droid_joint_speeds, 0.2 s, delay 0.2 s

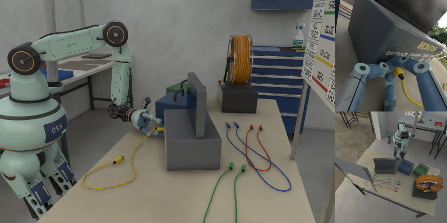R joints -26 64 118 45 -92 93, 531 80 47, 94 -33 -10, -33 -94 1, 1, tips 0 -2 141, 10 3 145, -12 4 144. Torso joints 297. Base. Camera 842 -911 493, -26 90 -34, 96 27 0

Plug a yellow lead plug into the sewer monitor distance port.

[0.00, 0.00, 0.01, 0.00, -0.01, 0.01, 0.96, 0.000, -0.038, 0.008, 0.057, 0.029, 0.019, -0.058, 0.029, 0.018, 0.000, 0.000, 0.000, 0.00]
